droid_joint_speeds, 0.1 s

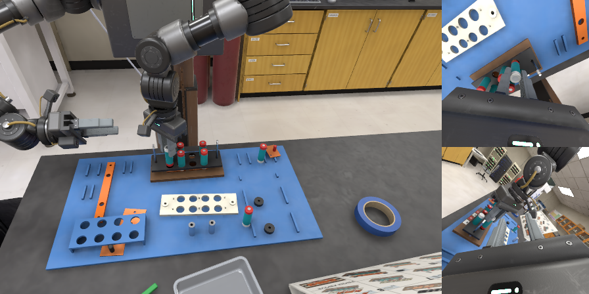R joints 62 62 -92 113 2 39 1, 442 -153 213, 1 100 0, 50 0 87, 41. L joints 103 -6 -114 102 -62 7 -28, 425 -23 106, 0 0 -100, -71 -70 0, 20. Torso joints 838. Base. Camera 1005 12 662, -71 14 -69, 15 99 5

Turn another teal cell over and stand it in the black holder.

[0.00, 0.00, 0.00, 0.00, 0.00, -0.01, 0.00, 0.63, -0.07, 0.00, -0.05, -0.03, 0.02, -0.06, -0.03, 0.99, 0.000, 0.000, 0.000, 0.00]
